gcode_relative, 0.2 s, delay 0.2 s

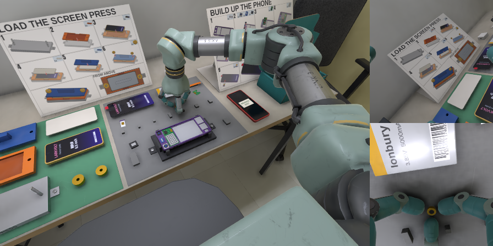R 549 -232 801, 1 0 -100, -69 -72 0, 20, tips 0 -18 133, 16 9 132, -15 9 132. L 503 277 1047, 75 -66 -6, -66 -75 -1, 142, tips 0 82 147, 71 -41 147, -71 -41 147. Base. Head -27 49. Camera 94 -34 1284, 58 -30 -76, -45 -89 0

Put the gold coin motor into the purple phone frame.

T1 G91 G1 X0.0 Y0.0 Z0.0 A0.0 B0.0 C0.0 S7.0
T1 M100 (thumb) 0.0 2.1 -0.1
T1 M100 (index) -1.9 -1.1 0.1
T1 M100 (middle) 2.4 -1.3 -0.1
